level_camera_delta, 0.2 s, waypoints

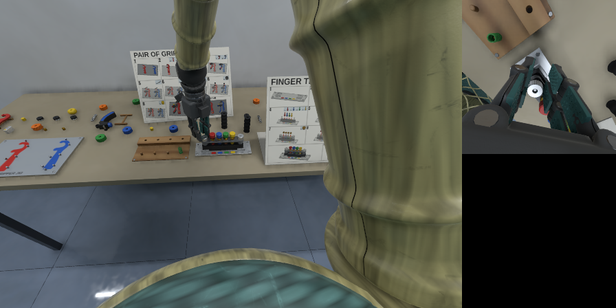R -114 434 533, -1 100 1, 73 0 68, 24. Base. Head -17 46. Camera 512, 0 72 70, 100 0 0

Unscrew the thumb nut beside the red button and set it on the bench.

R497500493500457500496 B500500500
